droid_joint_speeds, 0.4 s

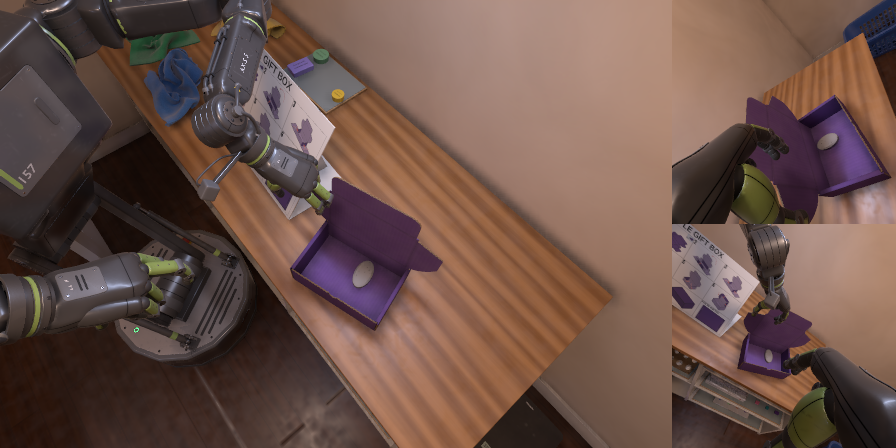R joints 107 64 -82 119 105 -68 5, 408 -172 1161, 1 2 -100, 60 80 2, 96, tips 15 -12 123, 24 105 124, 6 106 125, -10 40 66, -22 39 59. L joints 92 33 -92 110 53 -86 72, 515 109 1026, 2 17 -99, -100 5 -1, 70, tips 15 -4 124, 24 -89 126, 6 -89 126, -10 -41 66, -21 -39 60. Torso joints 460. Base. Camera 700 -228 1666, -14 43 -89, 95 32 0

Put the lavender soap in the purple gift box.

[0.01, -0.01, 0.01, -0.01, 0.01, -0.01, 0.00, 0.00, 0.000, 0.000, 0.000, 0.000, 0.000, 0.000, 0.000, 0.000, 0.000, 0.000, 0.000, 0.000, 0.000, 0.000, 0.000, 0.20, 0.51, 0.16, 0.45, 0.27, -0.40, 0.27, 0.27, 0.000, 0.000, 0.000, 0.000, 0.000, 0.000, 0.000, 0.000, 0.000, 0.000, 0.000, 0.000, 0.000, 0.000, 0.000, -0.005, 0.000, 0.000, 0.000]
